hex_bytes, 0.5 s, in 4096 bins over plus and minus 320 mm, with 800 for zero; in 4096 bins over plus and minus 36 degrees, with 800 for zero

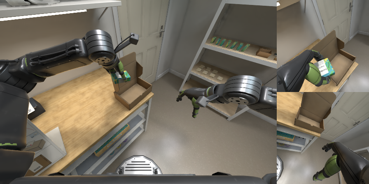R 236 387 251, 3 100 -8, -34 8 94, 91, tips 15 -6 124, 24 100 126, 6 99 125, -10 40 66, -21 40 59. L -79 288 370, 26 96 10, 41 -2 -91, 57, tips 16 -11 124, 23 -83 126, 7 -83 125, -10 -43 56, -22 -42 51. Base. Head 0 48. Camera 1422, 0 74 67, 100 0 0

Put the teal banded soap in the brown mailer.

8008008008008008000E78008008008008008008008008008008008008008008009CB780A1E88B899632908800800800800800800800800800800800800800800800800800800800800
